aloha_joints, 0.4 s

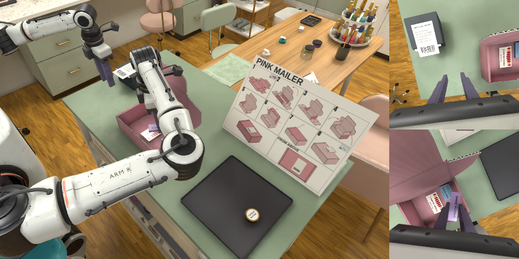R joints 87 25 -79 92 83 -100 103, 495 -104 130, 7 -4 -100, -62 -79 -1, 27. L joints 84 40 -73 88 83 -101 42, 524 226 136, 4 0 -100, -8 -100 0, 40. Torso joints 386. Base. Camera 107 -594 776, 51 45 -74, 66 -75 0
[1.457, 0.700, -1.267, 1.542, 1.443, -1.768, 0.727, 0.32, 1.521, 0.438, -1.387, 1.599, 1.446, -1.746, 1.806, 0.21, 0.386, 0.000, 0.000, 0.000]

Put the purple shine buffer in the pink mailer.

[1.454, 0.700, -1.269, 1.543, 1.441, -1.764, 0.727, 0.32, 1.530, 0.112, -1.444, 1.314, 1.379, -1.651, 1.398, 0.10, 0.388, 0.000, 0.000, 0.000]
